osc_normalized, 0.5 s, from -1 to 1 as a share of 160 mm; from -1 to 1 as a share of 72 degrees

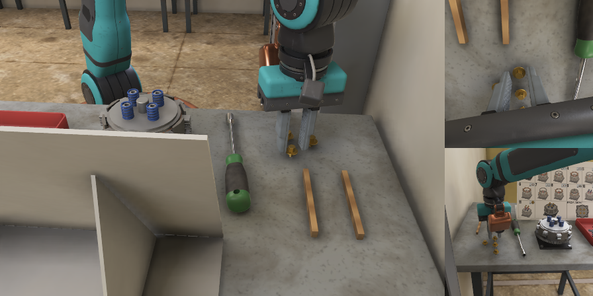R 578 407 28, 0 0 -100, 15 -99 0, 24. Camera 1064 285 391, -79 2 -61, 3 100 0

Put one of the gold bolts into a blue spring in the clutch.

[-0.001, 0.000, -0.003, 0.000, 0.000, 0.000, 1.00]
